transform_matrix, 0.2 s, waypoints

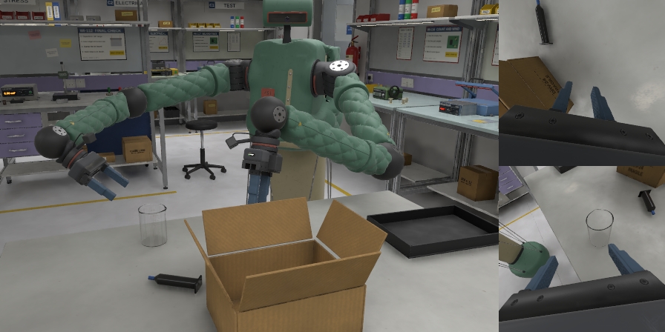R 1013 -124 988, -30 73 -61, 93 38 -1, 95. L 987 282 1008, 32 1 -95, -94 9 -32, 36. Camera 1866 680 1379, -87 -41 -28, -43 90 0
right matrix: -0.227 0.927 -0.300 1.013 0.571 0.376 0.729 -0.124 0.789 -0.006 -0.615 0.988; gripper: 0.095
left matrix: -0.084 -0.943 0.322 0.987 -0.996 0.091 0.006 0.282 -0.035 -0.320 -0.947 1.008; gripper: 0.036

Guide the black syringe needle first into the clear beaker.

right matrix: -0.162 0.958 -0.236 1.022 0.534 0.286 0.795 -0.117 0.830 0.003 -0.558 0.976
left matrix: 0.003 -0.944 0.329 1.036 -1.000 0.007 0.029 0.259 -0.030 -0.329 -0.944 0.992
